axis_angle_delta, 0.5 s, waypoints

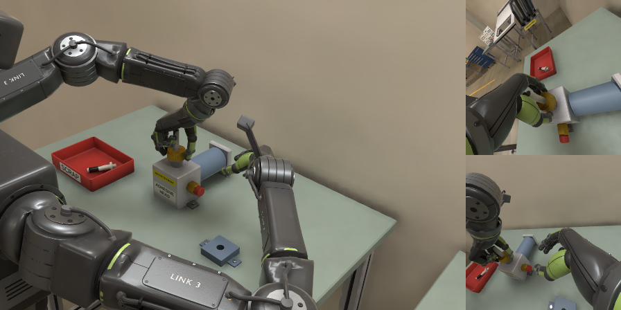R 492 -159 177, 0 82 -57, 100 1 0, 32, tips 15 23 124, 23 70 125, 7 70 125, -10 40 66, -21 39 60. L 496 22 132, 0 1 -100, 26 -97 -1, 43, tips 15 -18 124, 24 -76 126, 6 -77 125, -10 -40 66, -21 -39 60. Base. Camera -223 -738 755, 66 54 -51, 65 -76 5

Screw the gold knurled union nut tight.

right position: 0.0 0.0 0.0; rotation: -0.66 0.69 -0.29 0.1; gripper: 3.2; thumb: 0.0 0.0 0.0; index: 0.0 0.0 0.0; middle: 0.0 0.0 0.0; ring: 0.0 0.0 -0.1; little: 0.0 0.0 0.0
left position: 0.0 0.1 0.0; rotation: -0.02 0.02 -1.00 13.1; gripper: 2.3; thumb: 0.1 -1.8 -0.4; index: -0.1 1.1 -0.2; middle: 0.0 1.0 -0.2; ring: 0.0 0.0 -0.1; little: 0.0 -0.1 -0.1
base: 0.1 0.0 0.0
